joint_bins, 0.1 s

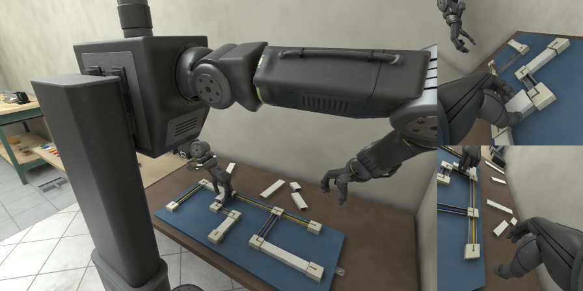R joints 16 92 -58 105 129 -25 -74, 358 -397 140, 0 0 -100, 64 77 0, 50, tips 13 8 104, 20 71 105, 5 71 106, -8 34 56, -18 33 50. L joints 38 33 -92 102 61 -31 -25, 287 -27 37, -6 -13 -99, 0 99 -13, 24, tips 13 -20 104, 20 -57 105, 6 -57 105, -8 -36 47, -18 -36 43. Torso joints 875. Base. Camera -282 -465 580, 72 56 -42, 60 -80 -5

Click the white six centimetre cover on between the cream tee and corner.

128 128 128 128 128 128 128 158 128 128 128 128 128 128 128 128 128 128 128 128 128 128 128 129 127 127 128 127 127 127 28 128 128 128 128 128 128 128 128 128 128 128 128 128 128 128 128 128 128 128
